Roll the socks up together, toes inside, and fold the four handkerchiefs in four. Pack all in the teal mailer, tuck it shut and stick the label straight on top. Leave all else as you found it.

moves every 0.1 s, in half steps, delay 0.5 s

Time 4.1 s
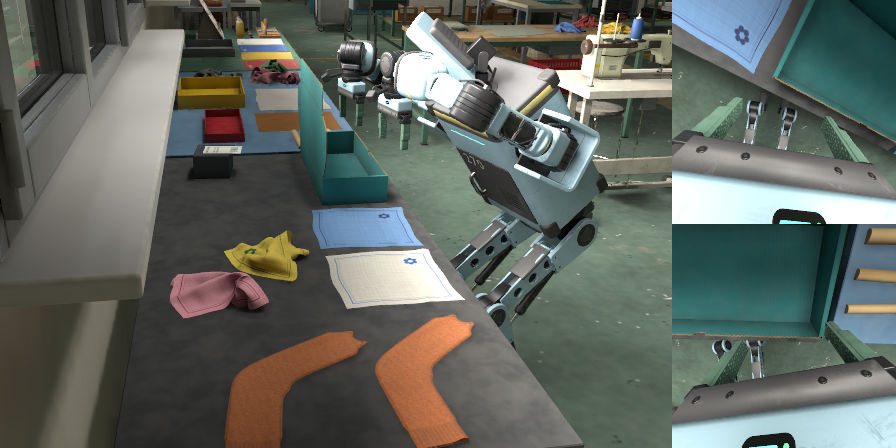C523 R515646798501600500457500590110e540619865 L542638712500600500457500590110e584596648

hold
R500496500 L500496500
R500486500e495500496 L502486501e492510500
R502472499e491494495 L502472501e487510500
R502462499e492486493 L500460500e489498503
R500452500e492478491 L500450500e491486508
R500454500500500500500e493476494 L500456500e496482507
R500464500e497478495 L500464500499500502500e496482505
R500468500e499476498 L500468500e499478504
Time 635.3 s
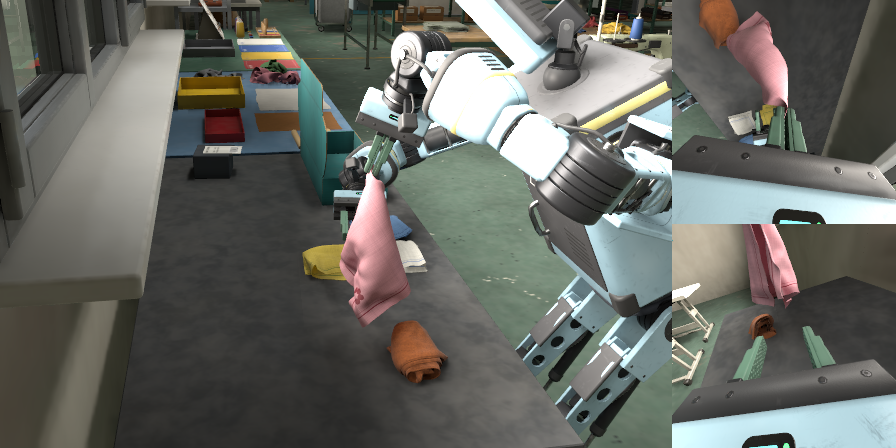C523 R516643563500525403400500500052e547634686 L518595526469593521407466513002e584576465

R506498458492482498500
R504496459492482498500
R505496460492482498500
R505496460492482498496
R505498460494482498500
R504498459494482500500e492502443
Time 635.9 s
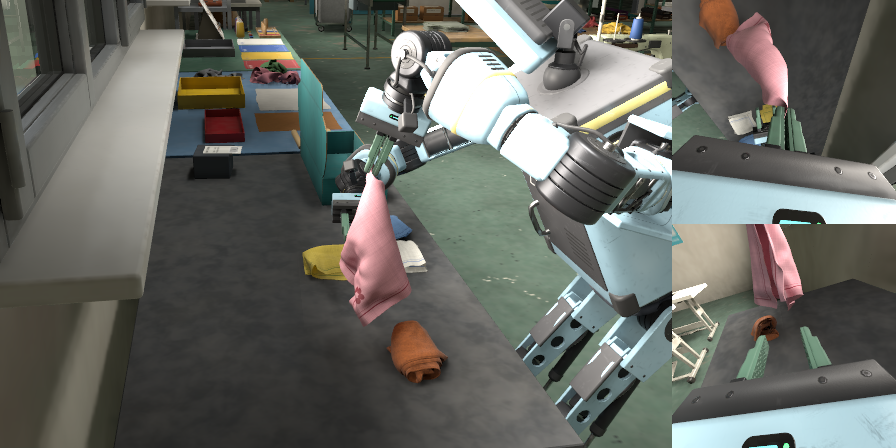C523 R516643560506522403400500494046e547638681 L518595526469593521407466513002e584576465

R503498461492482500500e492498441
R505498462494484498500
R509500461496490499500
R511502462
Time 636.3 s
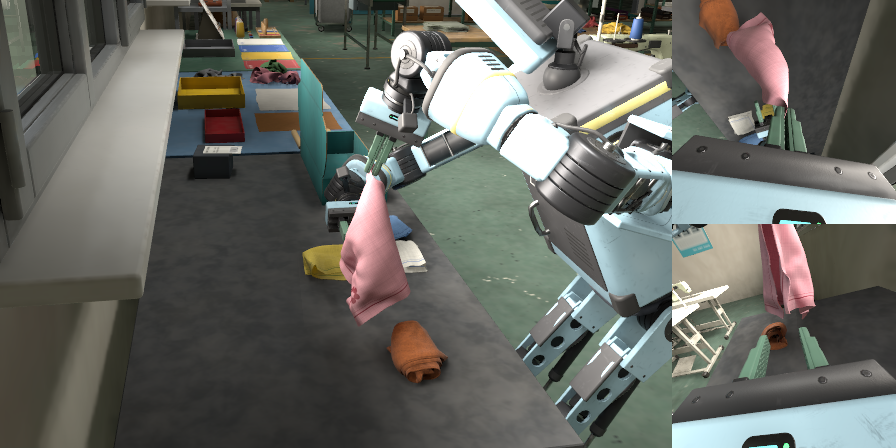C523 R517642551520516403402501480042e546642669 L518595526469593521407466513002e584576465

R513504464
R513504464
R515504463
R514504465
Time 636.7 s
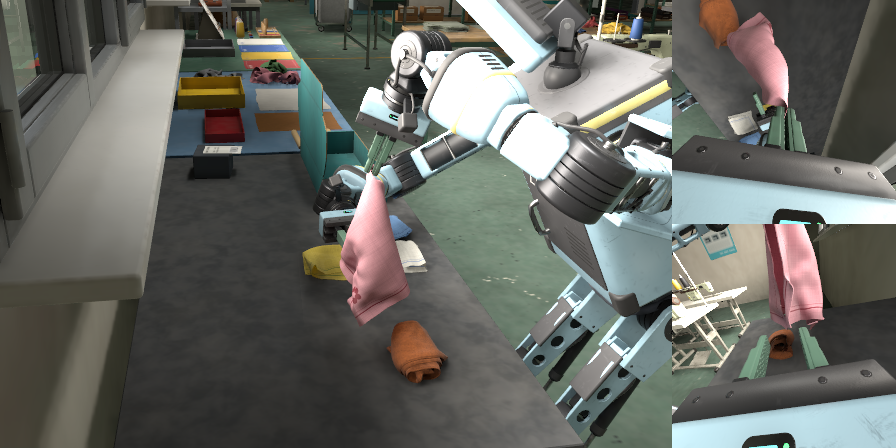C523 R518641543533511406406500467042e544643656 L518595526469593521407466513002e585576465

R508504479
R502502494
hold
hold
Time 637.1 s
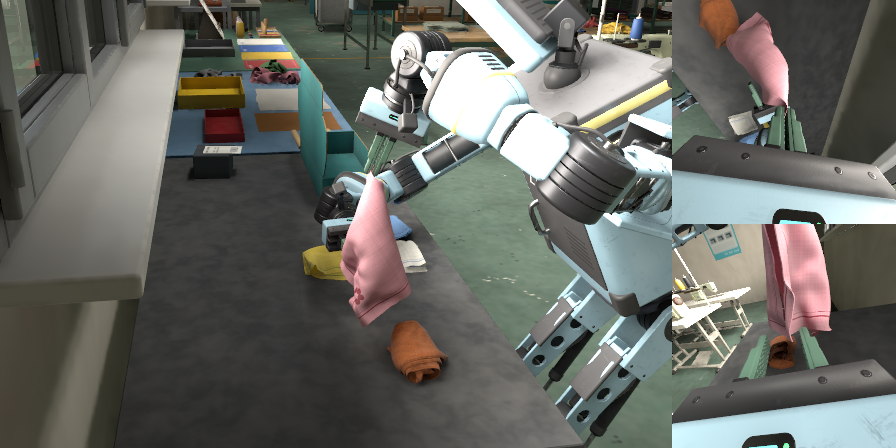C523 R521642533534510407406500465042e544643647 L518595526469593521407466513002e585576465

hold
hold
hold
hold
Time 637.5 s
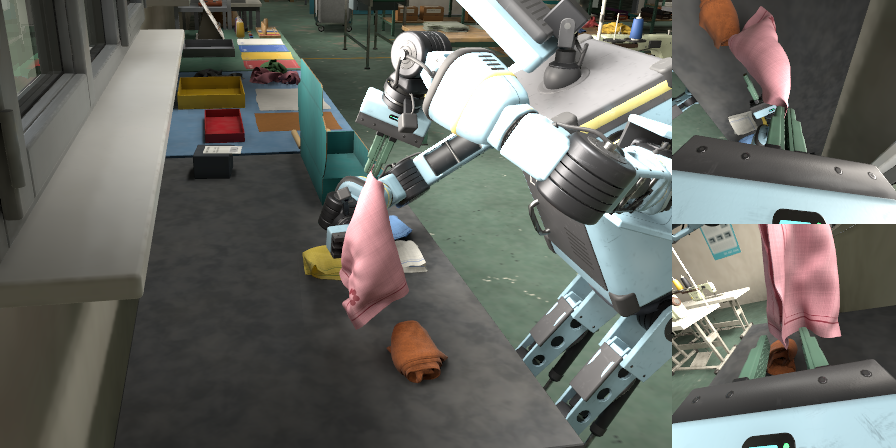C523 R522643530534510407406500466042e545644645 L518595526469593521407466513002e585576465

hold
hold
hold
hold
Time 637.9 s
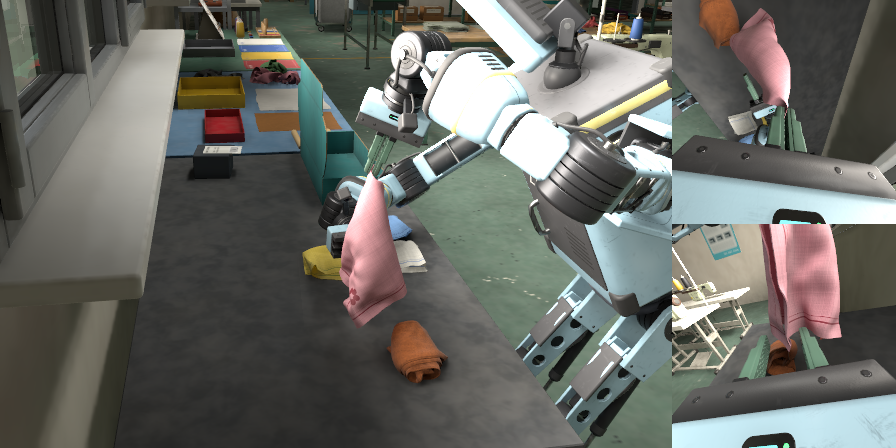C523 R523642530534510407406500466042e545644645 L518595526469593521407466513002e585576465

hold
hold
hold
hold
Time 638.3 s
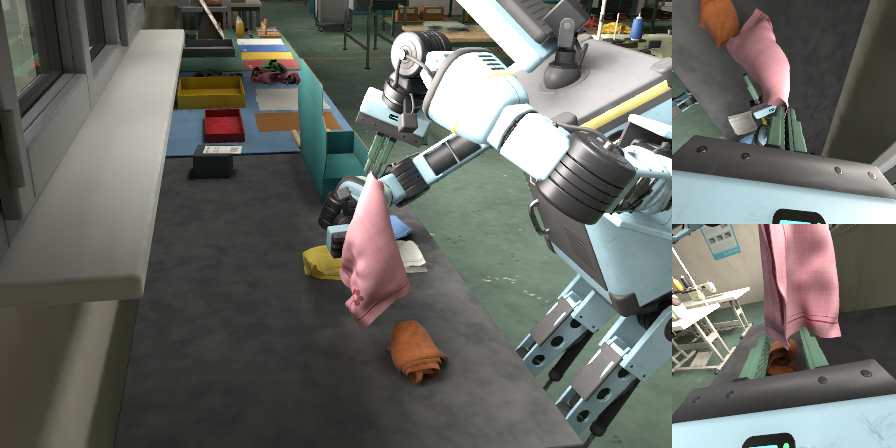C523 R523642530534510407406500466042e545644645 L518595526469593521407466513002e585576465

hold
hold
hold
hold
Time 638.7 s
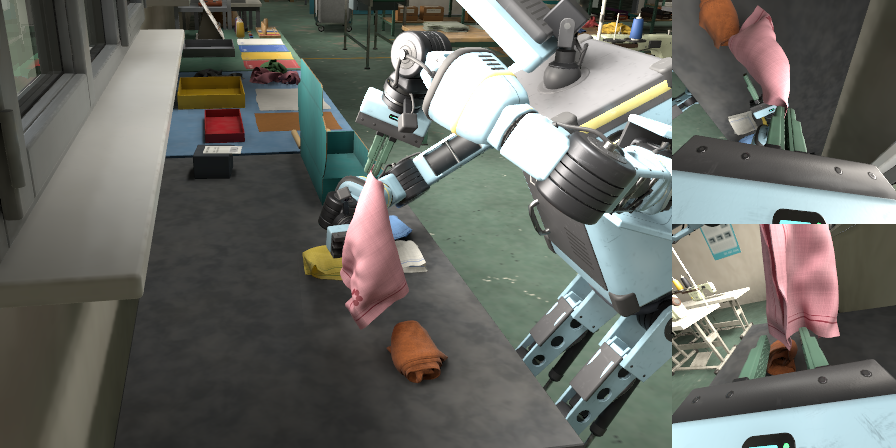C523 R522642530534510407406500466042e545644645 L518595526469593521407466513002e585576465

hold
R502502494
R503502488
R504502485
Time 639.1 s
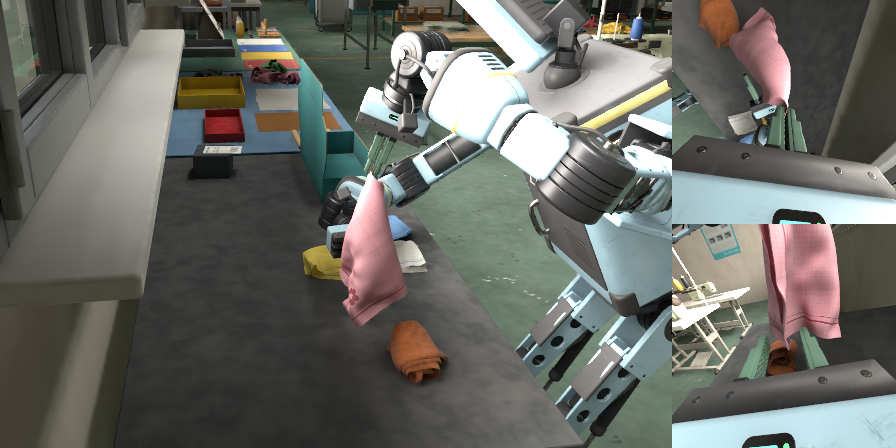C523 R522642530534510407406500466042e545644645 L518595526469593521407466513002e585576465

R503502484
R502504486
R503504488
R502502492
hold
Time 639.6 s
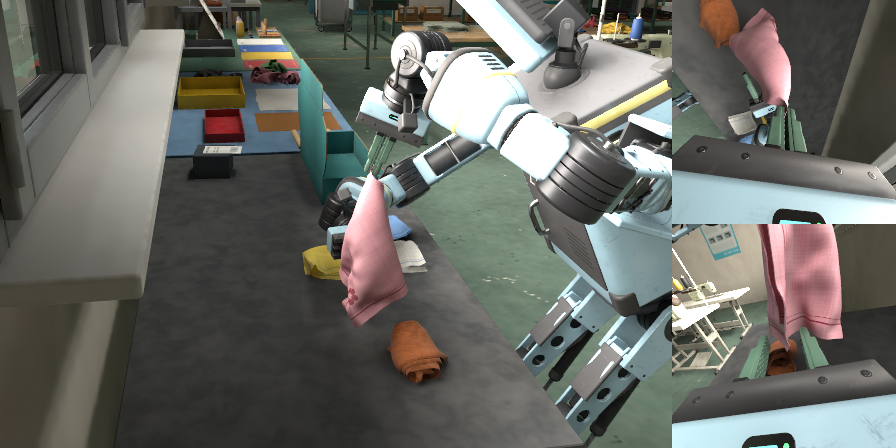C523 R523643528534510407406500466042e545644644 L518595526469593521407466513002e585576465

R500500500
R500500500500500500491
Re494494505
hold
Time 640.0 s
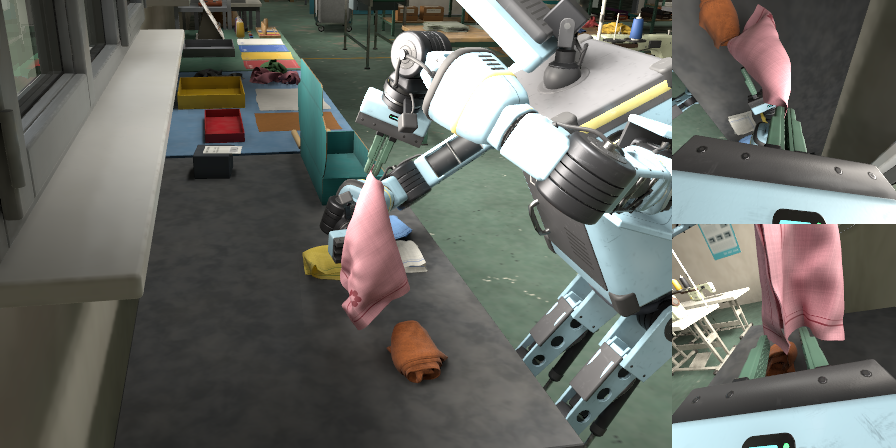C523 R524643525534510407406500466042e545644641 L518595526469593521407466513002e585576465

hold
hold
R502500501500500500494
hold
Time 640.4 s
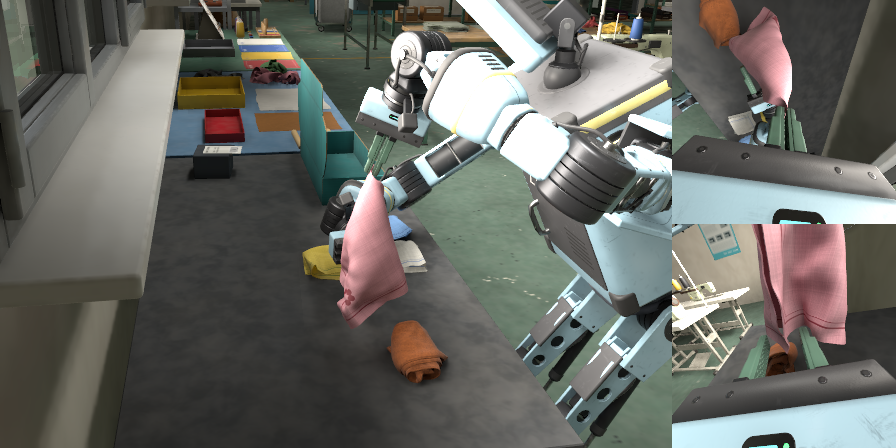C523 R524643525534510407406500466040e545644641 L518595526469593521407466513002e585576465

hold
hold
R500500500500500500490
R500500500500500500490
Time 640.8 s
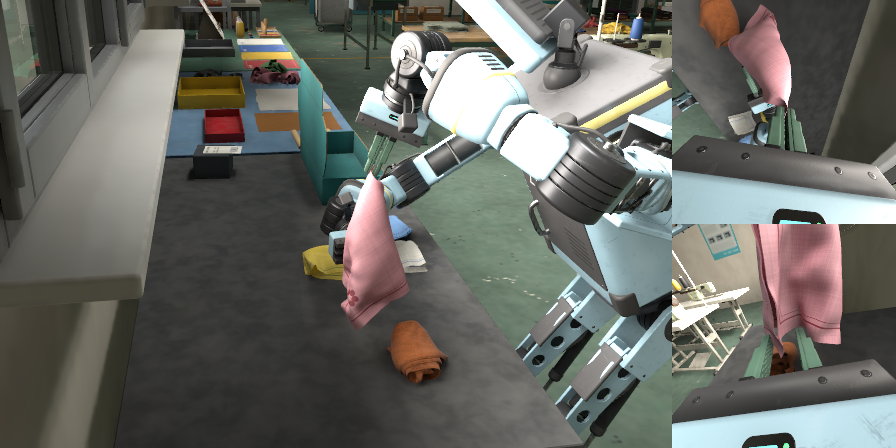C523 R524643525534510407406500466027e544643642 L518595526469593521407466513002e585576465

R500500500500500500504
hold
R500500500500500500492
R500500500500500500490
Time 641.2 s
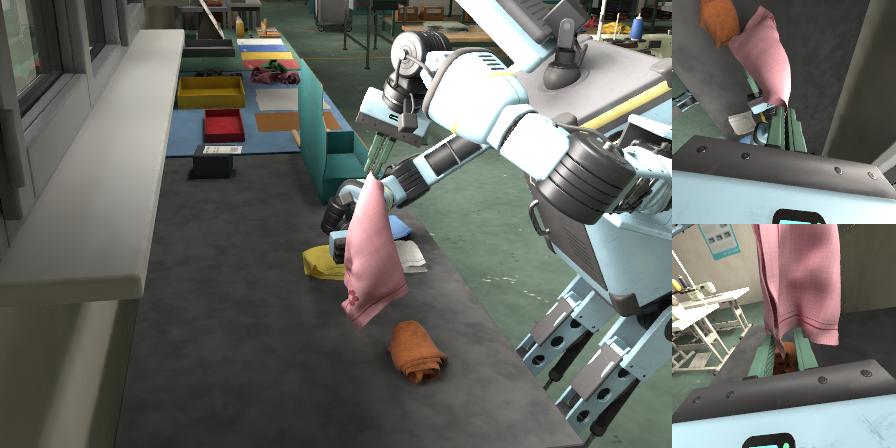C523 R524643525534510407406500466020e545643642 L518595526469593521407466513002e584576465

hold
R500500500500500500503
R500500500500500500497
hold
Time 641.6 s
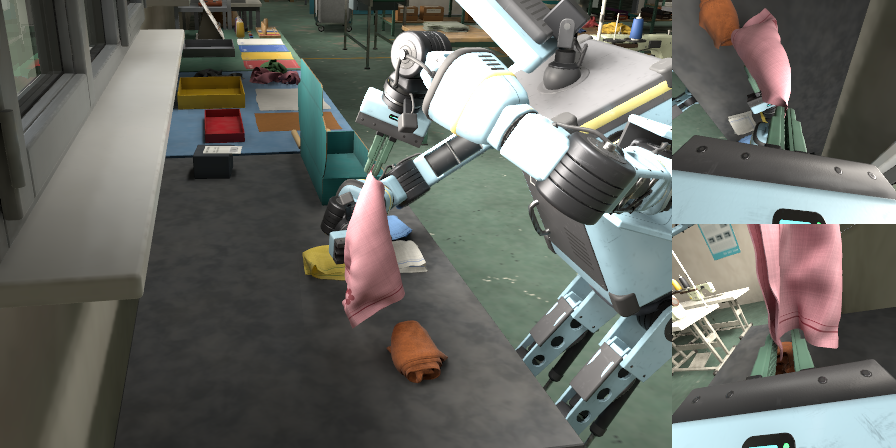C523 R524643525534510406406500466021e545643642 L518595526469593521407466513002e584576465

hold
hold
R500500500500500500495
hold
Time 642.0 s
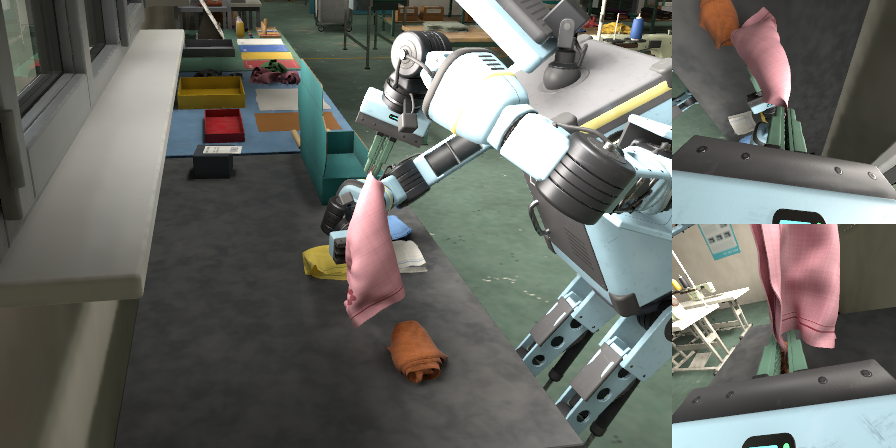C523 R524643525534510406406500466013e545643642 L518595526469593521407466513002e584576465

hold
hold
hold
hold
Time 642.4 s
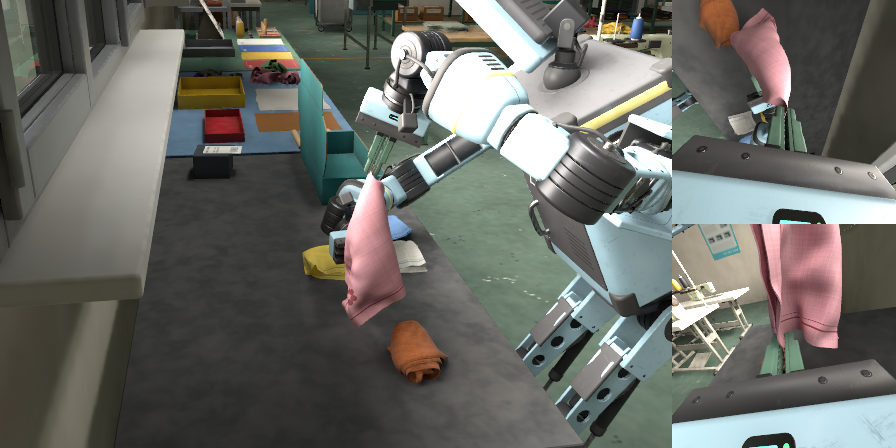C523 R524643525534510406406500466006e545643642 L518595526469593521407466513002e584576465

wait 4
R500498506504500501500 L502502501497512503500
R500498515506502502500 L504502499493524504500
R499496518506502502500 L504502499490528505500
R499496518506502502500 L504504501490528505500
R499496516506502502500 L504504499490530505500
R499498516506504502500 L504504499490530505500
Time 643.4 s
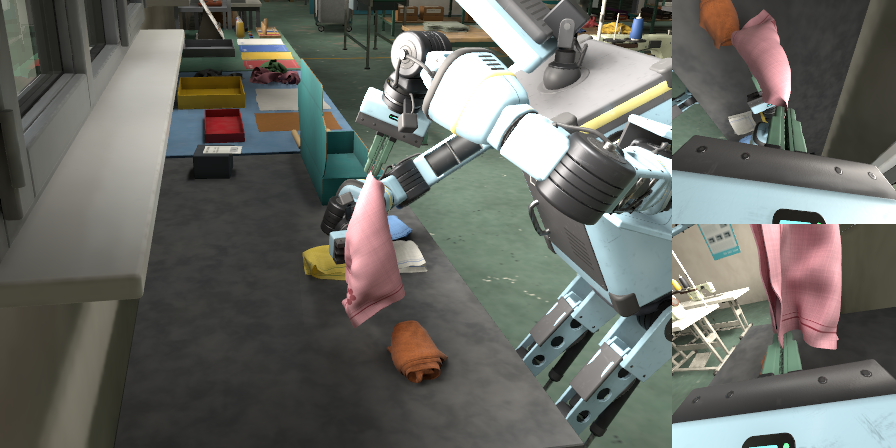C523 R524643525534511407406500466002e544643643 L518595526469593521407466514002e585576465

R499496516506502502500 L504502499490528505500
R499496518506502502500 L504502499490528505500
R499496516506502502500 L504502499490528505500
R499496516505502504500 L504502499491528504500e502498499
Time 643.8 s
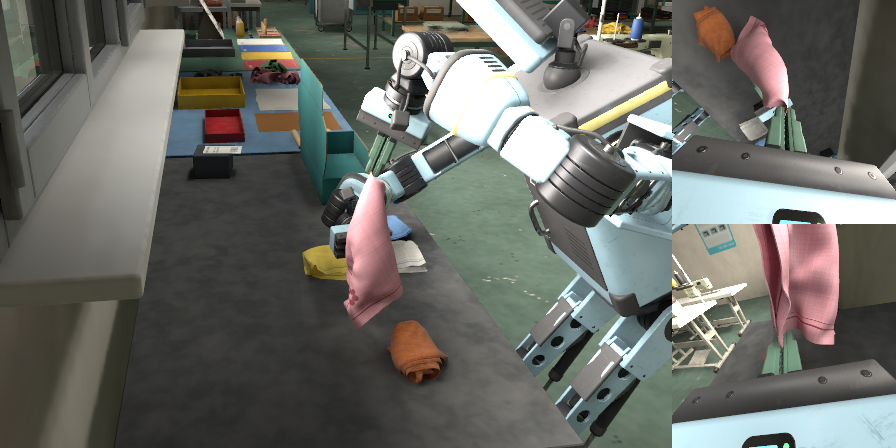C523 R524643529533515407406500467002e543641646 L518596526470593521413464533002e585577464

R499496516505502504500 L504502499491530504500
R499498516506502502500 L504502499492530506500
R499496516506502502500 L504504499492528506500
R499496516506504502500 L504504499490528505500
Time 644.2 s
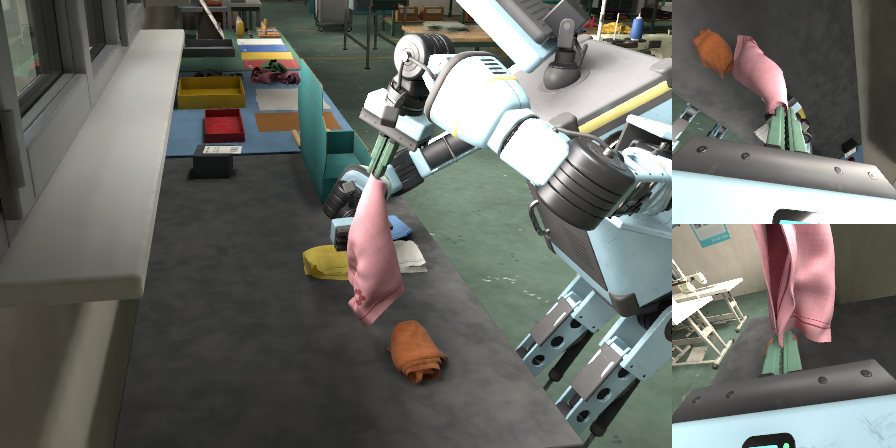C523 R524642532530520407405500469002e542639651 L519596525470593521424464554002e584578464

R499496518506504502500 L504502499490528505500
R501498519506502502500 L504502501490528505500
R499496516506502502500 L504504499490528505500
R499496516506502502500 L504504499490530505500
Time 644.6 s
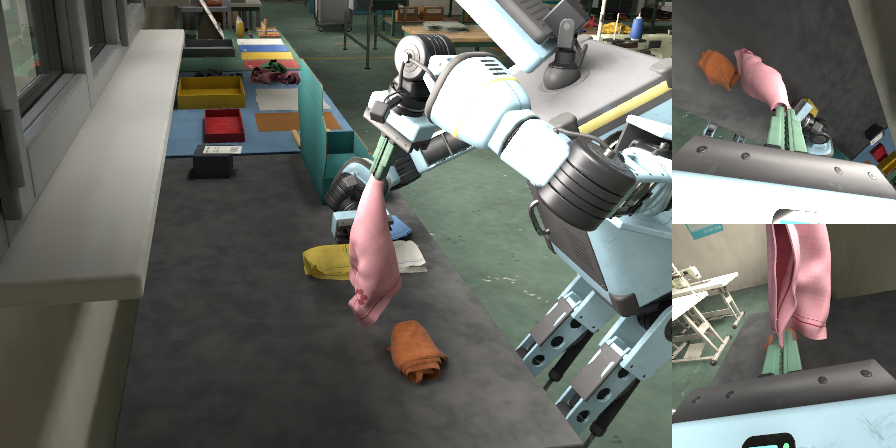C523 R524641536528524407404500471002e540637655 L520597525471594521439466572002e585578464

R501492519508502502500e489472522 L504502499490530505500
R501490519512502503500 L506502500491530504500e502498499
R500486521513502504500 L506504500491530504500
R500488521513502504500 L506504500491530504500
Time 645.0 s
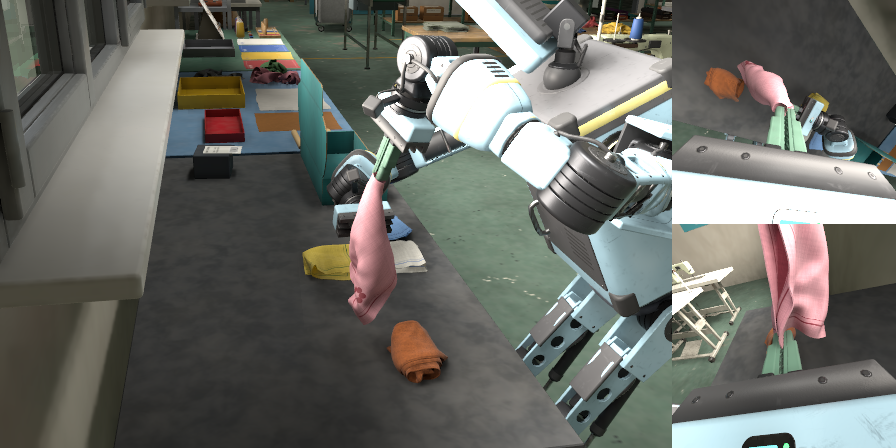C523 R524641540526529408404500473002e539634661 L521597525472594520460470586002e585579464

R500488521513502504500 L506506500491530504500
R501486519514500502500 L506504502491530504500
R501486519514502502500 L506504500491530504500
R501488519513502504500 L506504500491530504500
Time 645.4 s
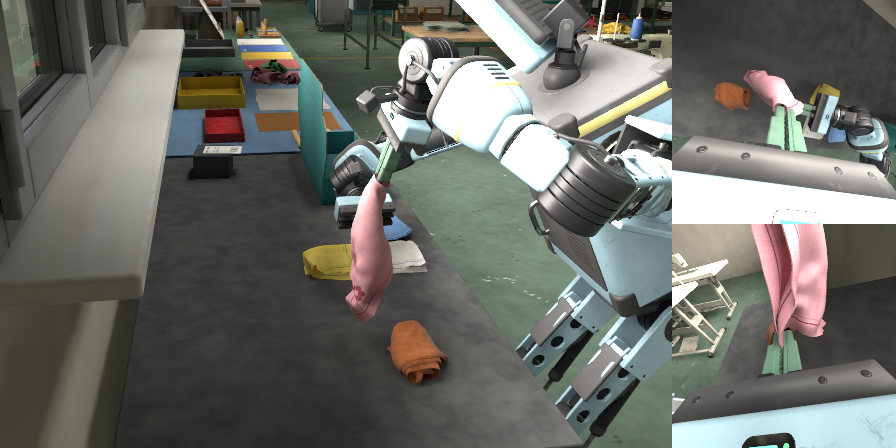C523 R524639544523536410403500475002e537627665 L523598525473594519482475595002e585579463

R500488521513502504500 L506504500491528504500
R500486521514502502500 L504504499491528504500
R500486521514502502500 L504504499491530504500e502498499
R500488521513500504500 L506504500493530504500
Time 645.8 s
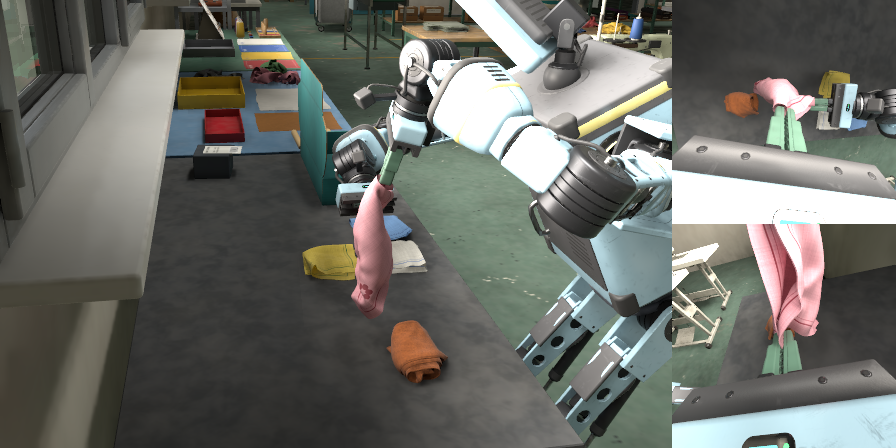C523 R524636548522544413403500476002e535622668 L524599525474595519501481598002e585580463

R502486521513500504500 L506504500493530504500
R503486520513502504500 L506506500491530504500
R500486521513502504500 L506504500491530504500
R500486521514502502500 L506504500491530504500
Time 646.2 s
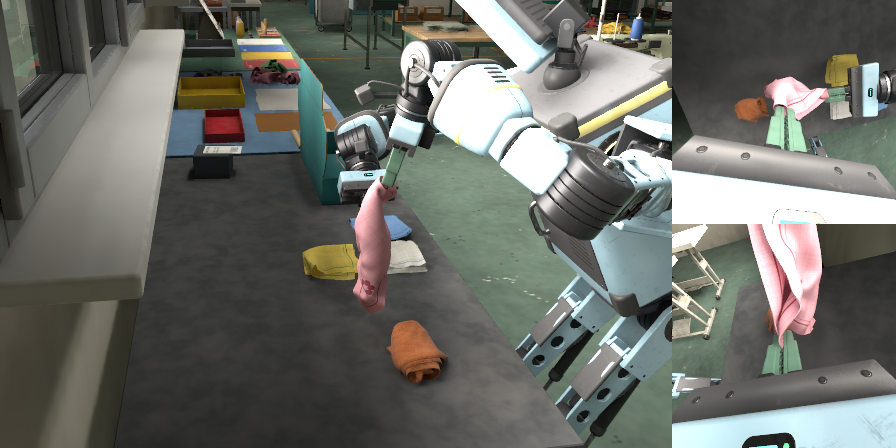C523 R524633553519555418402500478002e534613671 L525600525476595517526489596002e585581463

R501484517518502503500e496458499 L506506502491530502500
R500480515520500504500e495452490 L508508502494530498500
R500478513522500504500 L508508502497530497500
R500478515522502504500 L508508502497530497500
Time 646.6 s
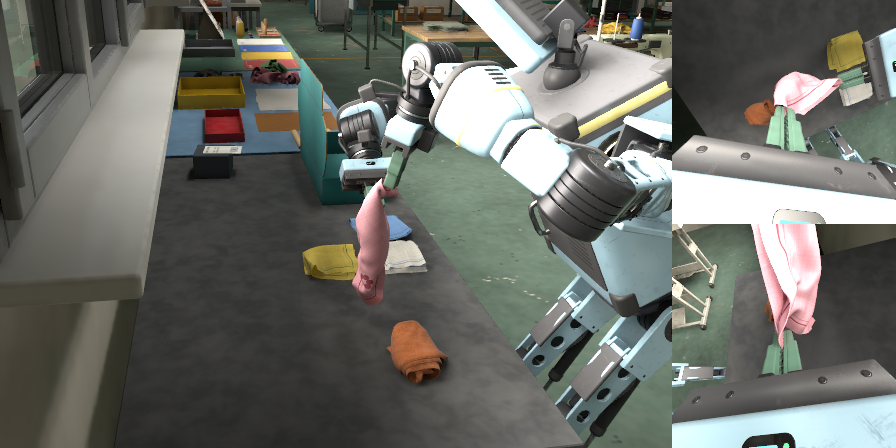C523 R524631557517562423402500478002e533608672 L526601525477596517545495589002e585581463

R502478515520502504500 L507508504495530496500
R502476515520502504500 L507508504495528496500
R500476515522502504500 L508508502495528496500
R500476515522502504500 L508508502496530499500
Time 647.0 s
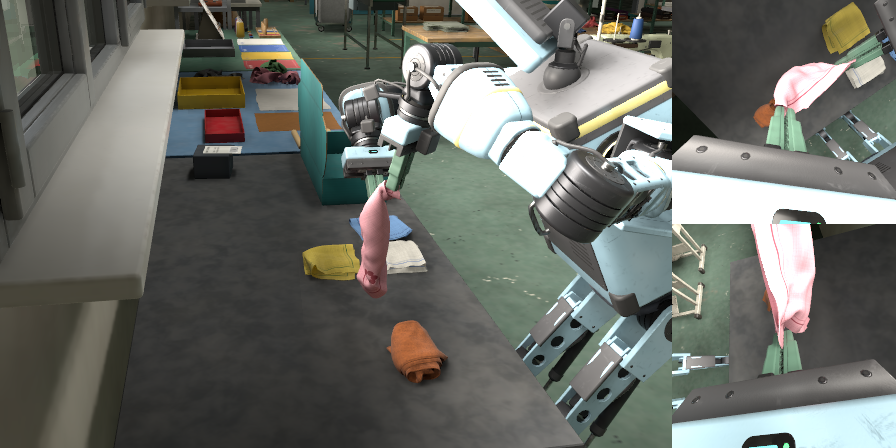C523 R524627561514572432402500479002e533600672 L528602525480597516564501577002e584582463

R502478513522502504500 L508508502496530499500
R502478515520500504500 L510508503495530496500e494498505
R499476516520500504500 L508508502495530496500e497494503
R500476515522502504500 L508508502495528496500
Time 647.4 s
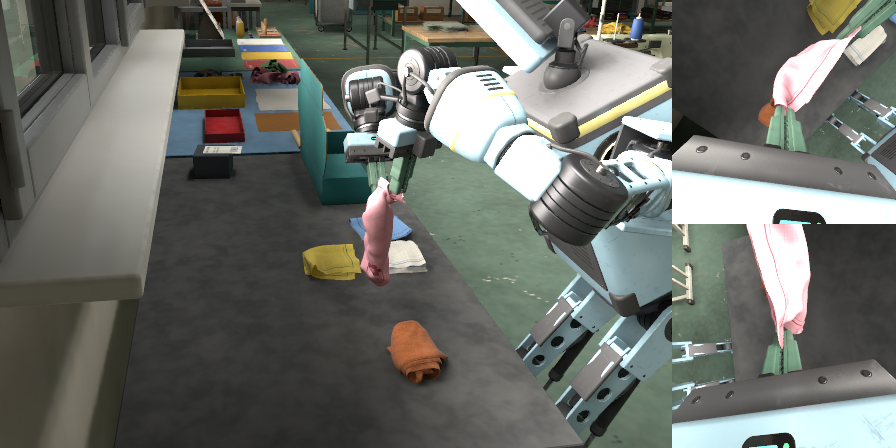C523 R525622564511582443402500481002e532591669 L529604526486598517580501560002e583583464

R500476515522502504500 L508508502495528496500e497494503
R502478515520502504500 L508508502497528497500e500488500
R501486511512502503500 L504504501498518499500e500492500
hold
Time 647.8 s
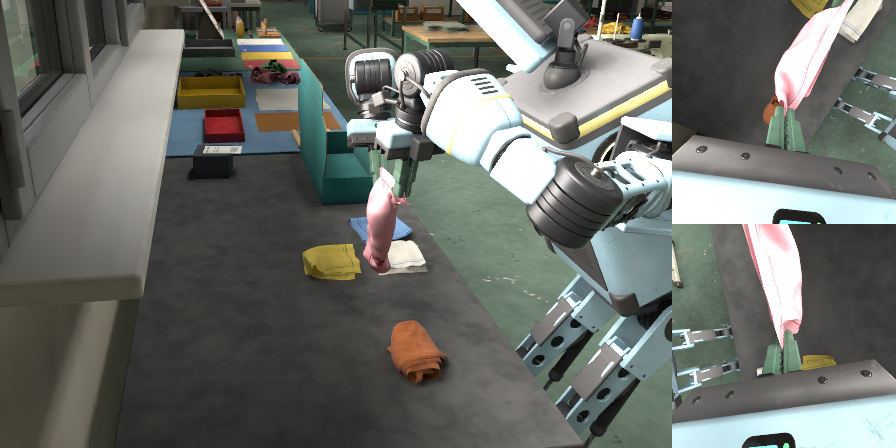C523 R525616568508591459402500481002e532581664 L531606526492598516592501538002e582584465

hold
L501500498
hold
hold
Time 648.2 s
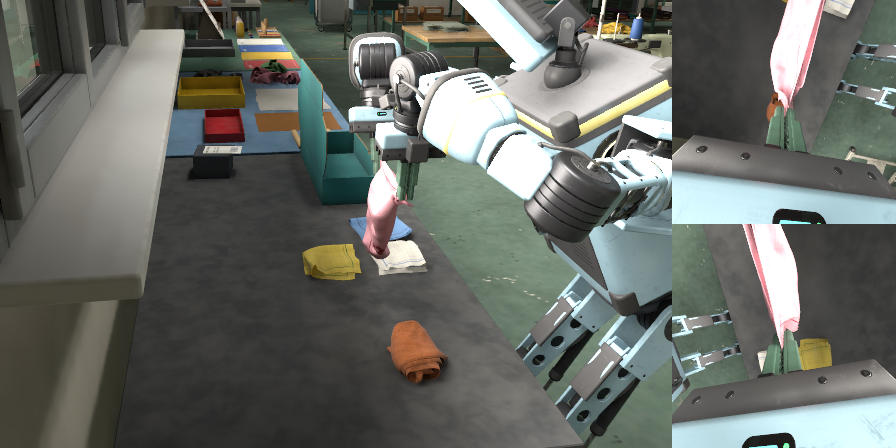C523 R525611571505596472402500483002e533574660 L533608527497599514598500519002e581582466

hold
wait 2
R500500500500500500509
hold
hold
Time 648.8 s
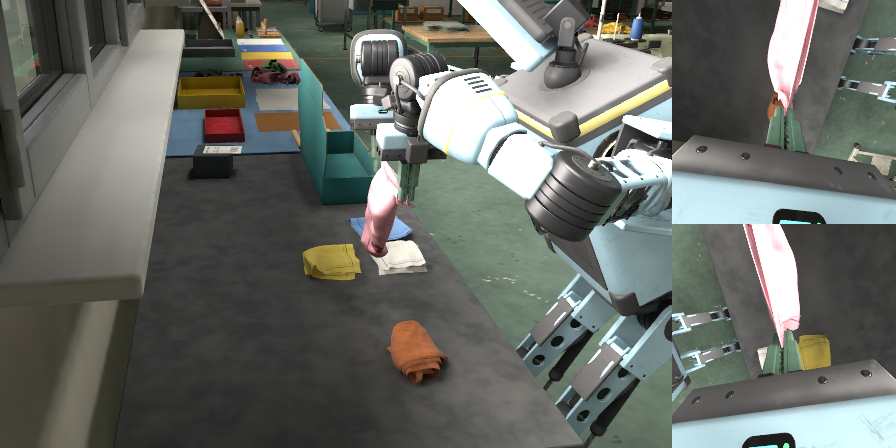C523 R525611571504596473402499483002e533574660 L533608527497599514598500518002e582582465

hold
R499500504
R498500508
R498500508502500501500
R500500508
R500498508502500499500
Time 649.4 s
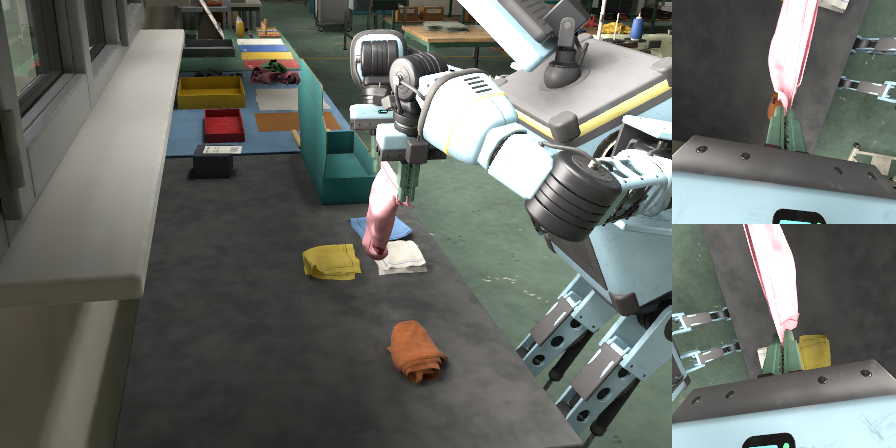C523 R525611571504596473402499483003e533575660 L533608527497599514598500518002e582582465

R497498510
R497500510502500501500
R497500510
R497500510502500501500
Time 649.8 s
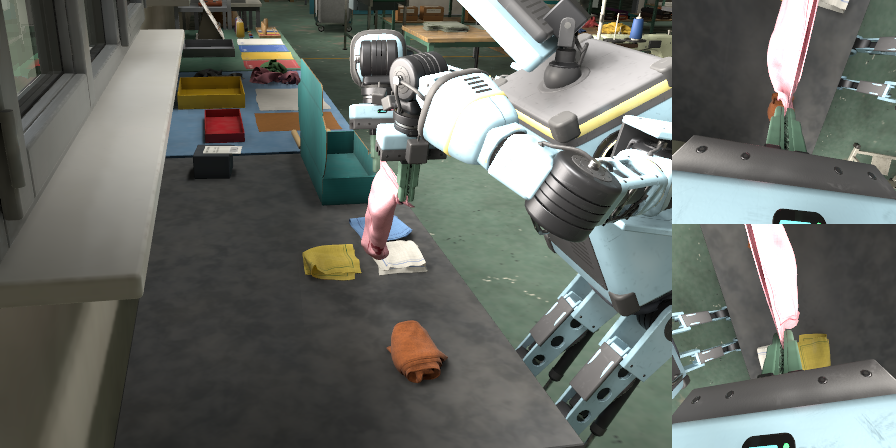C523 R524611573504596474402499483003e533575661 L533608527497599514598500518002e582582465

R499500510
R500500508502500501500
R498500508
R499500504
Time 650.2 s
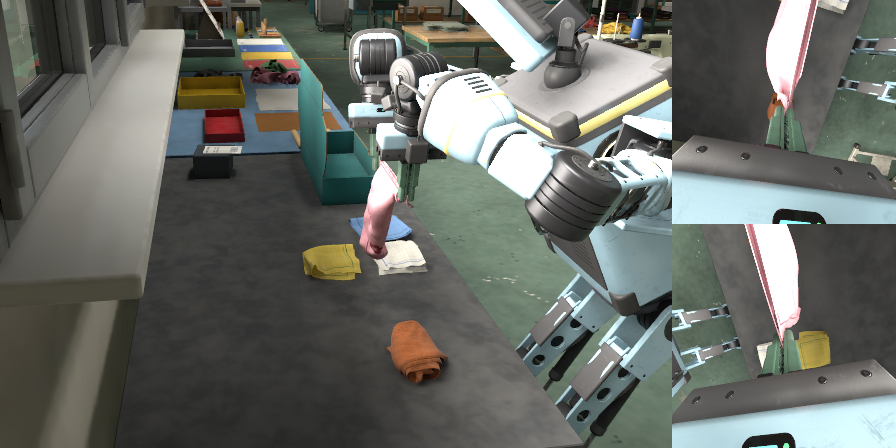C523 R524611574504597475402500483002e533575662 L533608527497599514598500518002e582582465

hold
hold
hold
hold
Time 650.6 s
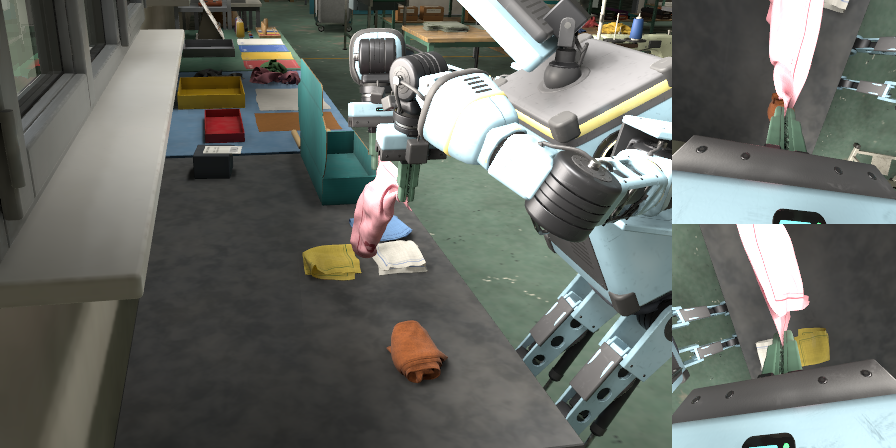C523 R524611576504597476402500483002e534575663 L533608527497599514598500518002e582582465

hold
hold
hold
hold
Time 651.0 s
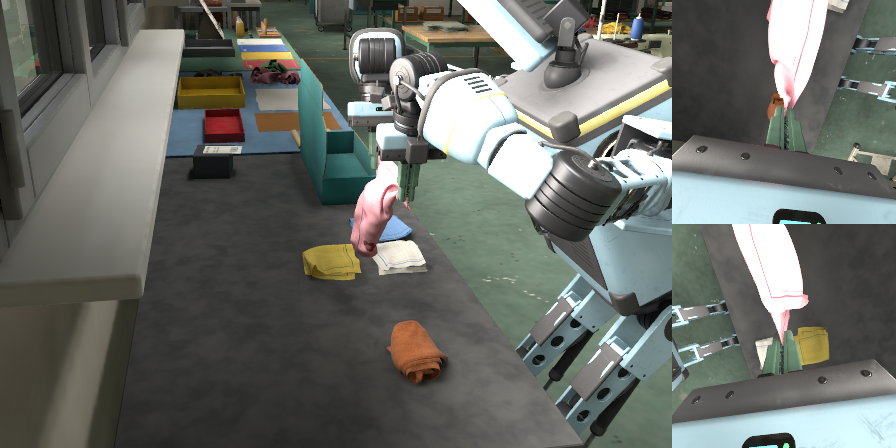C523 R524611577504597476402500483002e534575663 L533608527497599514598500518002e582582465

R500500500499488502500
R500500500500476506500
R500500500500472508500e501498502
R500500500498472508500
R500500500498470506500
R500500500500470506500
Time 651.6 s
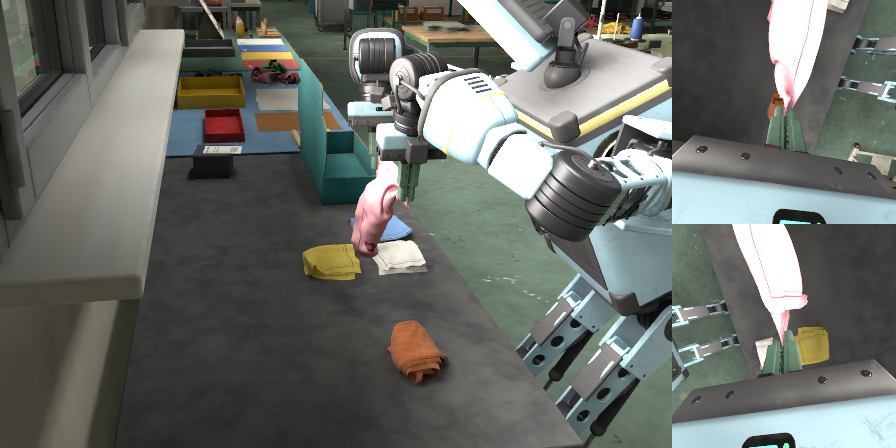C523 R524611577504597476402500483002e534575663 L533608527497599514598500518002e582582465

R501500498500472508500
R501500498498472508500
R500500500498472506500
R500500500500472506500
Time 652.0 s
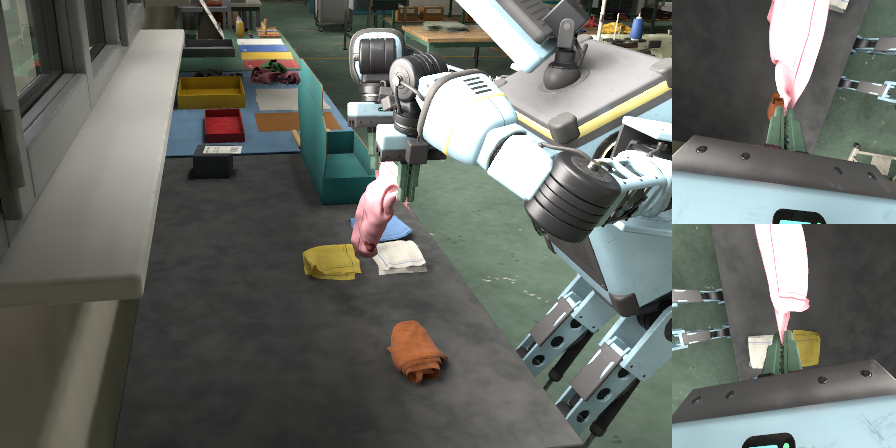C523 R524611577504597476408494461002e533575663 L533608527497599514598500518002e581583465

R501500498500472508500
R500500500500472508500
R500500500498472508500e501500504
R500500500498474506500
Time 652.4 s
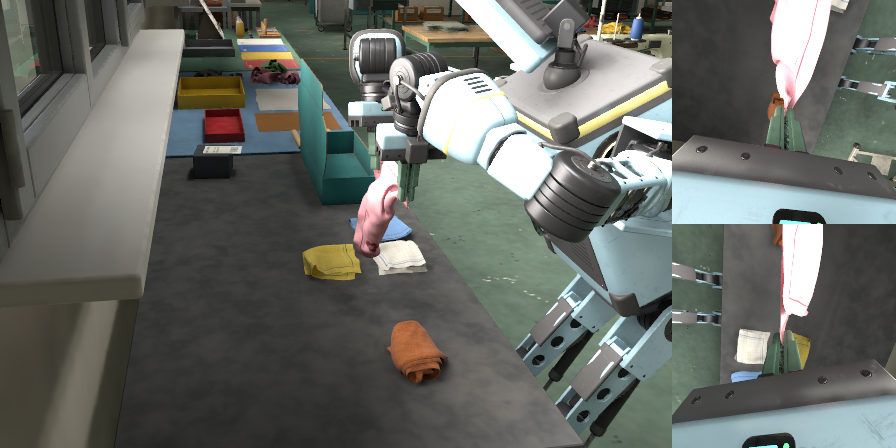C523 R524611576504597476419489442002e533577663 L533608527497599514598500518002e581583466

R500500500499484504500
R500500500499494502500
hold
hold
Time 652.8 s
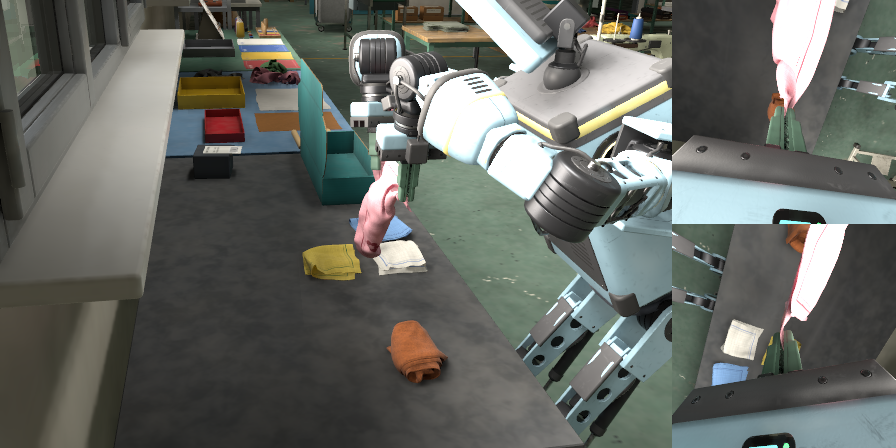C523 R524611576504597476432485428002e533578662 L533608527497599514598500518002e581583466

hold
hold
hold
hold
